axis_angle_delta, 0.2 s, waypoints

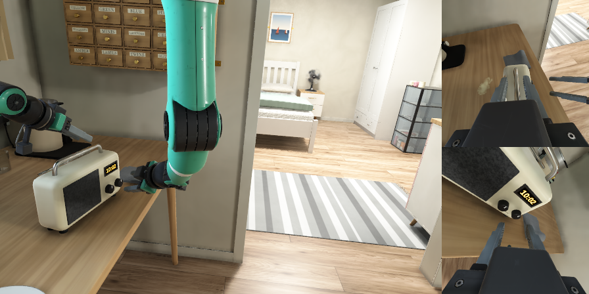R 249 -47 91, 69 57 -44, 67 -28 68, 41. L 255 84 227, 75 -32 -57, -39 -92 0, 29. Base. Camera -554 -199 494, 93 -13 -33, -12 -99 6

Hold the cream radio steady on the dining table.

right position: 0.1 0.0 -0.1
left position: 0.0 0.0 -0.1
base: 0.0 0.0 0.0
